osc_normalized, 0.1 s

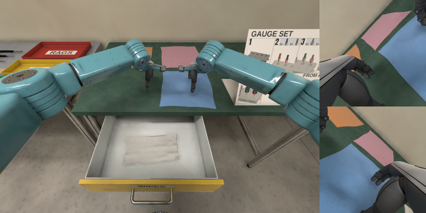R 674 -150 899, 1 0 -100, 100 -7 1, 80, tips 15 -1 125, 21 94 125, 4 94 125. L 686 50 899, 2 0 -100, -100 7 -2, 80, tips 15 1 125, 21 -94 126, 4 -94 125. Base. Head 0 49. Camera 166 0 1310, 66 0 -75, 0 -100 0

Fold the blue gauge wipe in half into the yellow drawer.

[0.000, 0.002, 0.000, 0.000, 0.000, 0.000, -0.65, 0.000, 0.000, 0.000, 0.000, 0.000, 0.000, 0.000, 0.000, 0.000, 0.000, 0.000, 0.000, 0.000, 0.000, 0.000, -0.65, 0.000, 0.000, 0.000, 0.000, 0.000, 0.000, 0.000, 0.000, 0.000, 0.032, -0.146, 0.001, 0.000, 0.000]
